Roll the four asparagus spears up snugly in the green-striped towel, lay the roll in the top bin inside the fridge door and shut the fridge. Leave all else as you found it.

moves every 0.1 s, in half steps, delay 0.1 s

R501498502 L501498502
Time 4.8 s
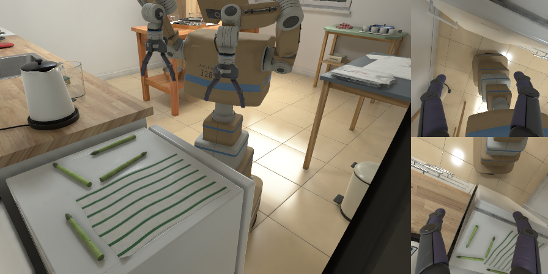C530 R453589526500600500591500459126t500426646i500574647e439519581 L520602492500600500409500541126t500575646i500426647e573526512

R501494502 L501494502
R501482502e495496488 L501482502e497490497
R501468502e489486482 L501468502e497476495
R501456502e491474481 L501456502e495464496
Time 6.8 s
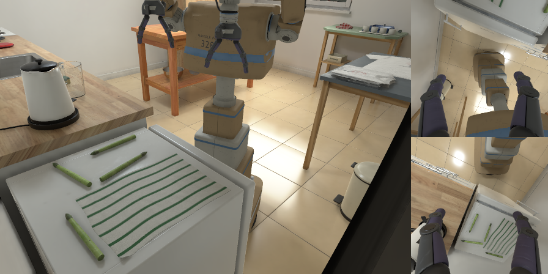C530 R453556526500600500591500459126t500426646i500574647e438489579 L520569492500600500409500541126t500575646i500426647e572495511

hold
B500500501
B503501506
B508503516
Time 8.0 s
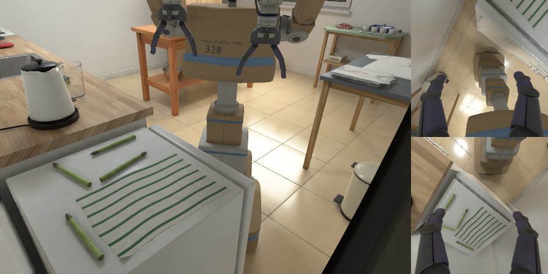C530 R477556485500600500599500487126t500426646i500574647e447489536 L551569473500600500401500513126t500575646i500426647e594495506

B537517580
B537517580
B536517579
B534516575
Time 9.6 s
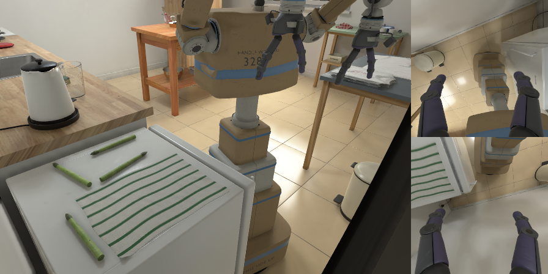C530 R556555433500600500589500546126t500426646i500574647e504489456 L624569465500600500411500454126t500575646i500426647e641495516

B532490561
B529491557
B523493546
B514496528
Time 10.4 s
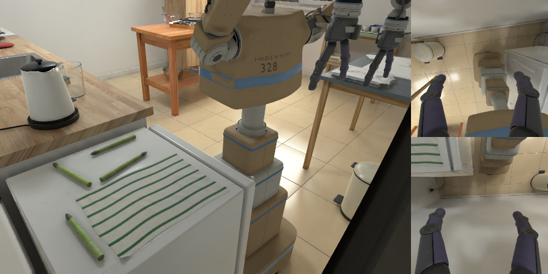C530 R580555421500600500577500563126t500426646i500574647e526488431 L640569466500600500423500437126t500575646i500426647e647495521

hold
hold
hold
hold
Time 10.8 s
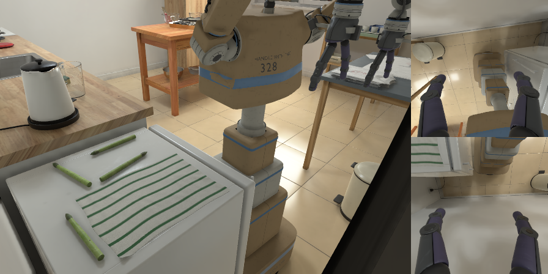C530 R581556420500600500577500563126t500426646i500574647e527489432 L641569465500600500423500437126t500575646i500426647e647495520

R493544481516496494500t500509500i500491500e481528451 L512534508500496485500t500491500i500510500e494502492
R486592461535494487500t500512500i500488500 L524572511503492470500t500488500i500512500e486502485
R471624450544500486500t500511500i500489500 L526586505500492465500t500489500i500511500e489514474
R457628454543506488500t500508499i500490499 L522580502496494470500t500492499i500510499e496524470
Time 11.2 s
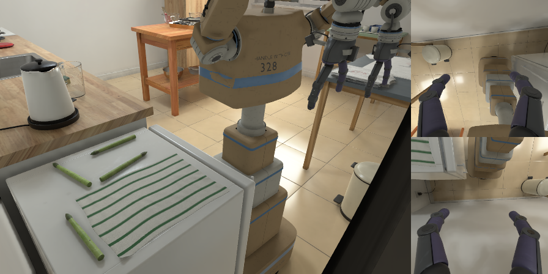C530 R580565417503599512576489564116t500433647i500566647e523495422 L644577467510599501425509435116t500567646i500434647e646495519

R448632470541508487500t500506500i500489500 L517576505491498472500t500493500i500511500
R446630486538510484500t500506500i500489500 L511572505489500474500t500494500i500511500
R442618500537516480500t500506500i500488500 L501566504485502479500t500494500i500512500
R441608510536518475500t500507500i500489500 L493564502482506482500t500493500i500512500
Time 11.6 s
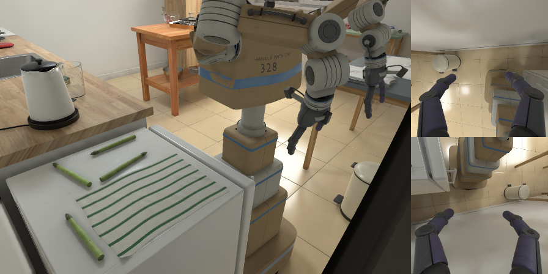C530 R569597410517588544576460551092t500443646i500552647e508518403 L648596466533594496430522432092t500556646i500448647e645501513

R445584517534520470500t500507500i500489500 L485560502481508488500t500493500i500512500
R452560523531522465500t500508500i500488500 L479558502478508491500t500492500i500512500e506542471
R454530528530522461500t500508500i500488500 L468554503476508497500t500492500i500512500
R450510537530522461500t500508500i500488500 L457552504474510503500t500492500i500512500
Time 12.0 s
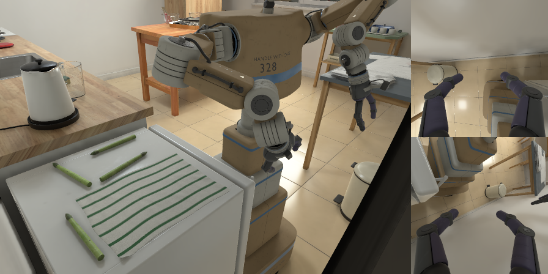C530 R559612413539571559572437529073t500451646i500540647e485540399 L646607466540590483429519432072t500549646i500460647e645508506

R436498550531522463500t500508500i500488500 L448546506474512509500t500492500i500512500
R423496565534522468500t500509500i500495500 L445540509476510512500t500490500i500505500
R408500581538522476500t500512500i500495500 L464524508485506508500t500488500i500505500
R396506593540522485500t500512500 L486506504t500488500i500504500
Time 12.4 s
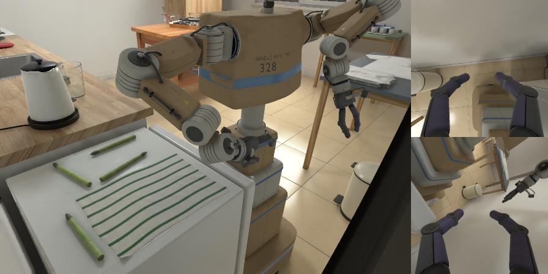C530 R544613425567539564553415497048t500463646i500527647e460550410 L634619466533587463423502436047t500537646i500473647e645516501

R392510598540522497500t500502500i500494499 Lt500495500i500502500
R395512597540524505500t500510497i500481494 Lt500493498i500514496
R395512597539526516500t500504499i500495499 Lt500495500i500501500
R390510599537528523500t500512497i500489496 Lt500491498i500511497
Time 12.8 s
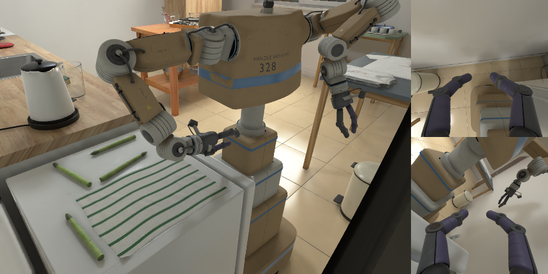C530 R521615446579520558548420463027t500473645i500516644e443549427 L633619466532587462423501436029t500526645i500481645e644517500

R392506598533528528500t500499502i500510503e460454582 Lt500498501i500495502
R390502599531528536500t500498501
R389498595527526543500
R388496590523522548500i500505501
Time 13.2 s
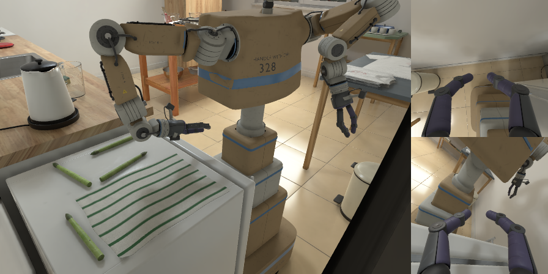C530 R498617465585527545552444435030t500475646i500522646e434538446 L633619466532587462423501436027t500523646i500479647e645517500

R384494585517520555500 L501498502498500501500
R381494574510516559500
R374494561502508563500
R367494549495504567500
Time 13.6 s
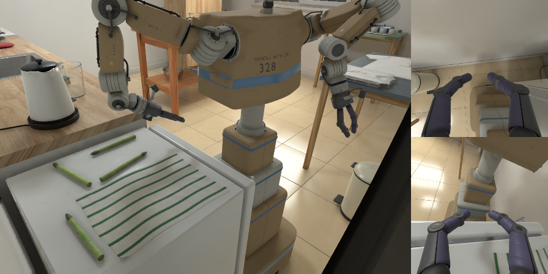C530 R476616480577551537557471423034t500475646i500525647e436520459 L633619466532587461423500436029t500523646i500478647e645517501

R367494526487498567500
R367496505479492565500e538438521
R368496474471488564500e538446499
R376496445462488560500e536456483
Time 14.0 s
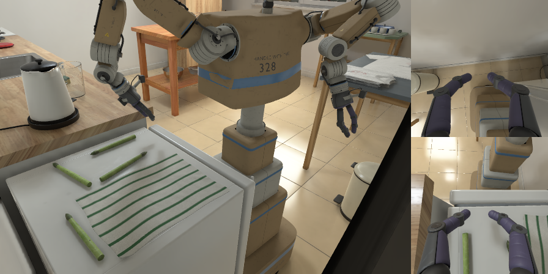C530 R443616485539587529566495425034t500475646i500525647e444504466 L633619466532587461423500436029t500523646i500478647e645517501

R391490423455488554500e530466482
R404484414454488549500e523476484
R445488445470494531500e513488491
R479496477486498513500
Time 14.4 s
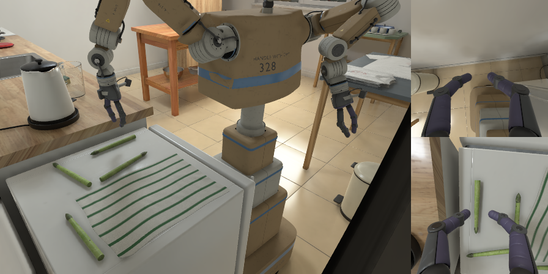C530 R421614469503600503572500431034t500475646i500525647e450496462 L633619466532587461423500436029t500523646i500478647e645517501

hold
hold
hold
hold
R503498503
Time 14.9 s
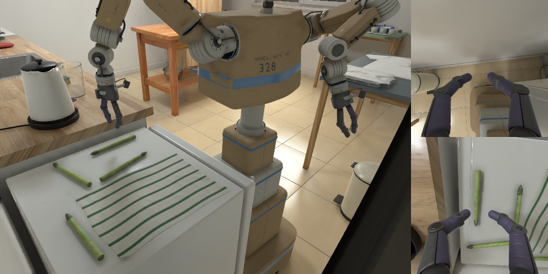C530 R420614468500600500573500431034t500475646i500525647e451496462 L633619466532587461423500436029t500523646i500478647e645517501

L501496504
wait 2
R501498502
hold
R497518503e485518487
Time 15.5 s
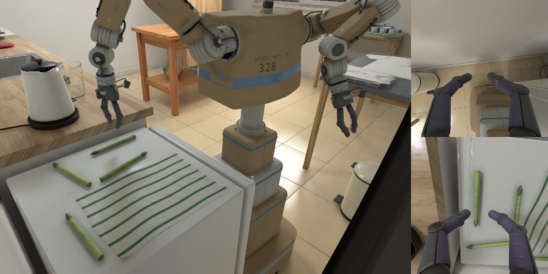C530 R420614468500600500573500431034t500475646i500525647e451496462 L633618466532587461423500436029t500523646i500478647e645517501

R487554502e461548478
R482574503e450564487
R484574504e455560510
R493562504e464548531
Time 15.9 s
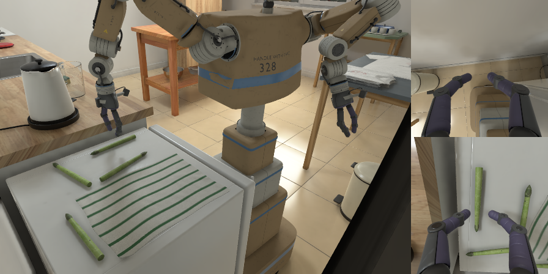C530 R418624468501600500573499431034t500475646i500525647e444504460 L633618466532587461423500436029t500523646i500477647e645517501

R499550504e472540540
R501534502e482528532
hold
R499500502
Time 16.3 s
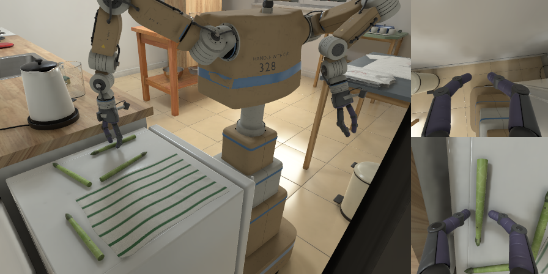C530 R417636468501600500573499431034t500475646i500525647e438513467 L633618466532587461423500436029t500523646i500477647e645517501

hold
hold
Rt500504500i500495500
hold
Rt500504500i500495500
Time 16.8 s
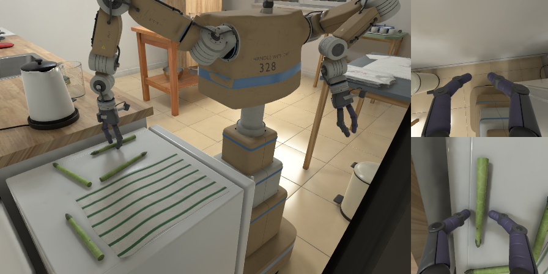C530 R417636468501600500573500431033t500475646i500525647e438513468 L633618466532587461423500436029t500523646i500477647e645517501

Rt500504500i500495500
Rt500504500i500495500
Rt500504500i500495500
Rt500504500i500495500
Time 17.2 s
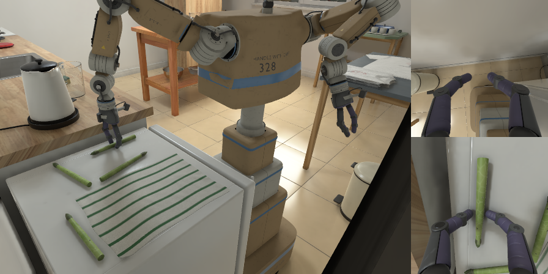C530 R417636468501600500573500431021t500481646i500519647e438513467 L633618466532587461423500436029t500523646i500477647e645517501

Rt500504500i500495500
Rt500504500i500495500
Rt500501500i500498499
Rt500503498i500493497
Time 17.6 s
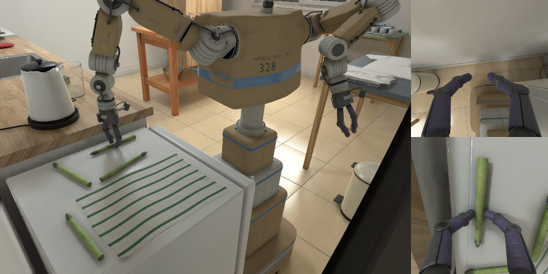C530 R417636468501600500573500431014t500484646i500515647e438513467 L633618466532587461423500436029t500523646i500477647e645517501

Rt500507497i500488495
R499478502t500508497i500488495
R501442502500498500500i500488495
R510424495499492502500t500508497
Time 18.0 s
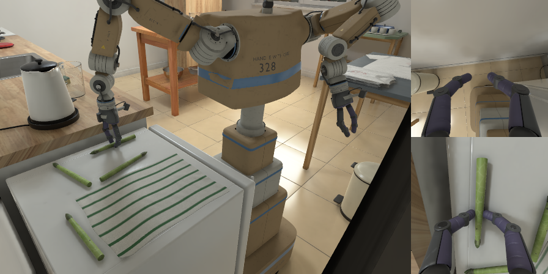C530 R417635468501600500573500431012t500485645i500513646e438512467 L633618466532587461423500436029t500523646i500478647e645517501

R526434481500482500500e539446467
R544456465500468500500e537462431
R561480447498454499500e534478418
R574494438498446499500
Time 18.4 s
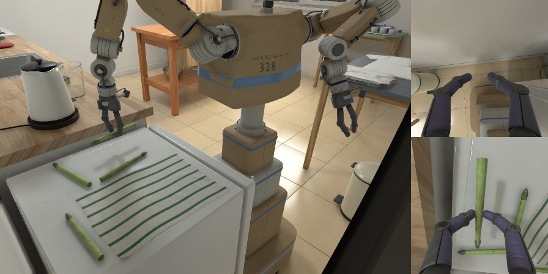C530 R422622464500600500581501442011t500485645i500513646e447500460 L633618466532586461423500436029t500523646i500477647e645517501

R577498437499444498500
R579496437499444498500
R582496434500442500500 L501498504
R580498434500442500500
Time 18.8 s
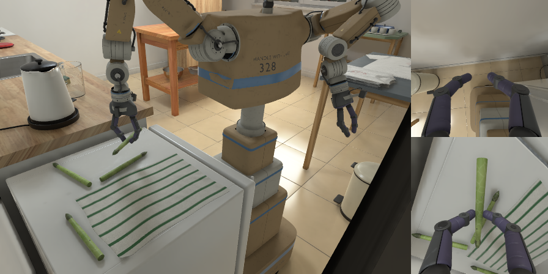C530 R438621450500600500598500479011t500485645i500513646e454497447 L633618466532587461423500436029t500523646i500477647e645517501

R578498433498442499500
R580498434499440498500
R580498434499440498500e528498469
R580498434498442499500e527502466
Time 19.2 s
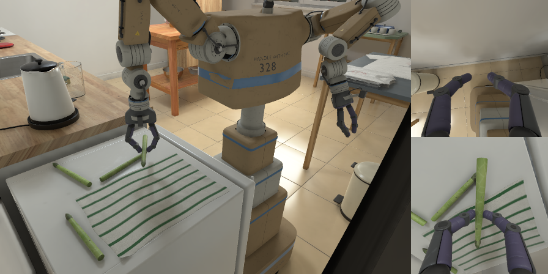C530 R455621435500600501597500522011t500485645i500513646e462495438 L633618466532587461423500436029t500523646i500477647e645517501

R580496434498444499500e533502459
R574502438498448499500e522512461
R563516449499456498500e499528466
R541532466499470498500e488544463
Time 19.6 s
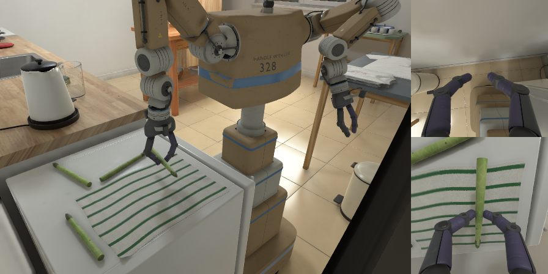C530 R471622421499600501580500560011t500485645i500513646e468496430 L634618466532587461423500436029t500523646i500477647e645517501

R519548485498486499500
R505550497
R501540502
R501524504
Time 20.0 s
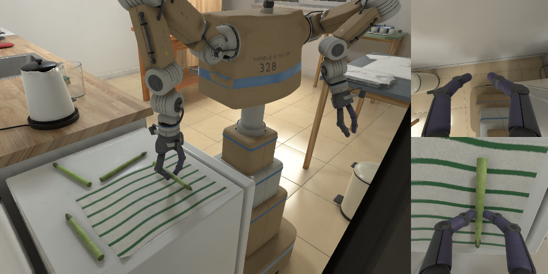C530 R477630416500600500571500571011t500485645i500513646e464507422 L633618466532587461423500436029t500523646i500477647e645517501

R501510502
hold
hold
hold
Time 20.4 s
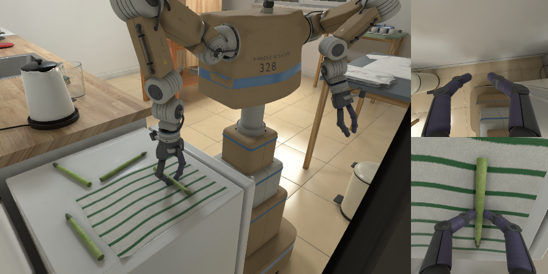C530 R477635416500600500571500571011t500485645i500513646e463511420 L633618466532587461423500436029t500523646i500477647e645517501

hold
R499496504
R499494504
R499494504
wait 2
Rt500506498i500492497
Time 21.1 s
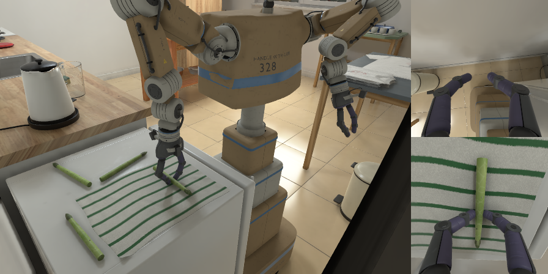C530 R477635416500600500571500571011t500485645i500513646e463510420 L633618466532587461423500436029t500523646i500477647e645517501

Rt500502499i500497499
Rt500499500i500501500
Rt500497500i500503500
Rt500497500
hold
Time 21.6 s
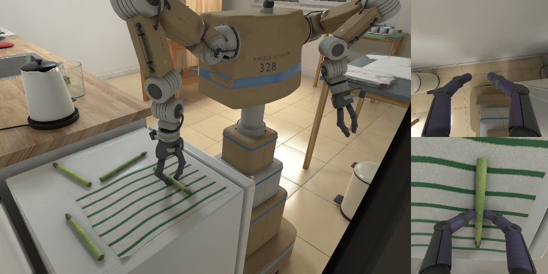C530 R477635416500600500571500571015t500483646i500515646e463510420 L633618466532587461423500436029t500523646i500477647e645517501

R499492502i500502500
R499466502i500502500
R499438504t500499500
R491428502500504500500i500502500
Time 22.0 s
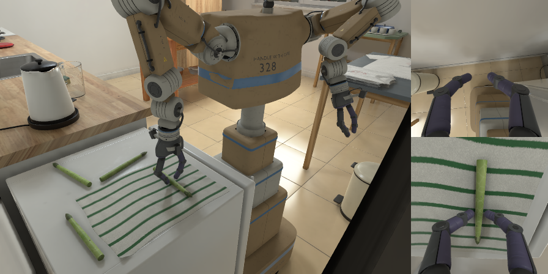C530 R477632416500600500571500571019t500481646i500517646e464507422 L633618466532587461423500436029t500523646i500477647e645517501

R478434498500512500500e508446552
R453456490500526500500e484472549
R431474488500540500500e474490538
R427486502500550500500
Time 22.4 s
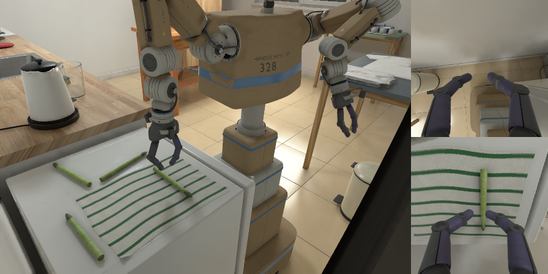C530 R471620415500600499577500563022t500481646i500519646e465496433 L634619466532587461423500436029t500523646i500477647e645517501

R436488519500552500500
R447488532500552500500
R451486540500554500500
R454486543500552500500
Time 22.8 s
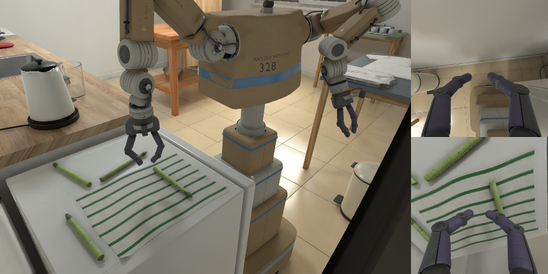C530 R459618416500600500594500535022t500481646i500519646e460495440 L633618466532587461423500436029t500523646i500477647e645517501

R458488546502552501500
R459488548502554501500e497492524
R461488549500552500500e502492521
R465488550499552502500
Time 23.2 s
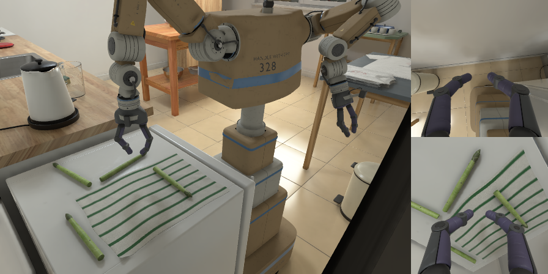C530 R448615426501600500600499491022t500481646i500519646e458493447 L633618466532587461423500436029t500523646i500477647e645517501

R466488553500552500500
R467488555502552501500e507492504
R470488554502548501500e518492482
R484490533500530500500e513496483
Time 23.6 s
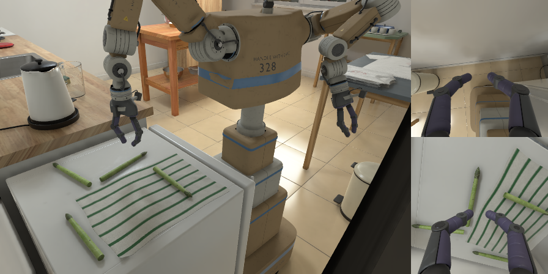C530 R440613437501600500588499453022t500481646i500519646e459491452 L633618466532587461423500436029t500523646i500477647e645517501

R494494513
hold
hold
hold
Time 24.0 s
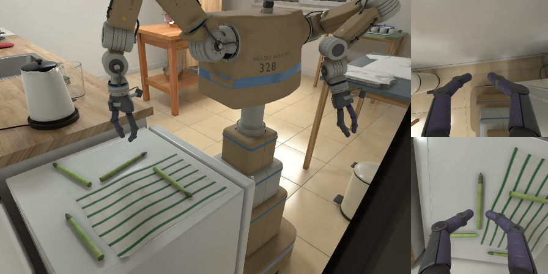C530 R438612441501600500581499442022t500481646i500519646e460490450 L633618466532587461423500436029t500523646i500477647e645517501

R501498502
R498514499t500494500i500506500e491514481
R492540491e477536456
R487558486e463552454
R487564486
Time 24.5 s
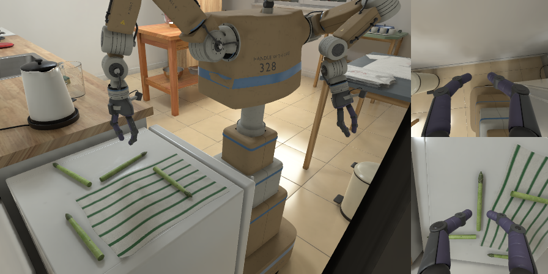C530 R437617440501600500581499442030t500476646i500523646e458493446 L634618466532587461423500436029t500523646i500477647e645517501

R490558491
R495546496
R498538499499498502500
R499534502
